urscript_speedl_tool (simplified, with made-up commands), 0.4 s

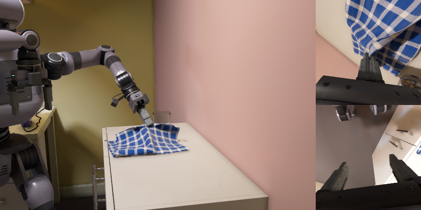R -390 203 974, 0 100 0, 70 0 72, 94. L -40 322 1241, 48 77 -41, -16 54 83, 2. Camera 1207, 0 20 98, 100 1 0

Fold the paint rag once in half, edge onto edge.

right: speedl(in_tool([0.000, 0.000, 0.000, 0.00, 0.00, 0.00]), a=5)
right: rq_move(0)
left: speedl(in_tool([0.040, -0.021, -0.030, 0.00, 0.00, 0.00]), a=5)
left: rq_move(255)
